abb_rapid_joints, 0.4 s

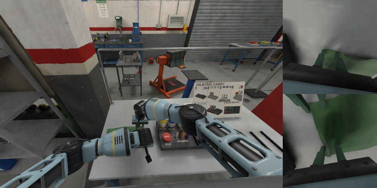R joints 79 -1 -107 47 -84 68 -133, 494 -14 814, -12 5 -99, 0 100 6, 31. L joints 55 8 -84 91 33 -91 81, 372 -25 815, 25 5 -97, -1 100 5, 31. Torso joints 518. Base. Camera 96 -6 1455, 79 -4 -61, -5 -100 0
T_ROB_R: MoveAbsJ [79.4,-0.6,-107.0,46.5,-84.4,67.9,-133.2], vmax, fine, tool0;
T_ROB_R: g_MoveTo 31.2;
T_ROB_L: MoveAbsJ [54.7,7.6,-83.7,91.1,33.3,-90.7,81.3], vmax, fine, tool0;
T_ROB_L: g_MoveTo 30.5;
Set_torso [517.6];
Set_base [0.0,0.0,0.0];

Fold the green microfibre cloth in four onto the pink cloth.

T_ROB_R: MoveAbsJ [78.7,-1.5,-106.3,45.0,-83.9,67.3,-134.4], vmax, fine, tool0;
T_ROB_R: g_MoveTo 22.8;
T_ROB_L: MoveAbsJ [54.9,8.3,-84.2,91.1,33.2,-92.0,80.9], vmax, fine, tool0;
T_ROB_L: g_MoveTo 22.0;
Set_base [0.1,0.1,0.0];
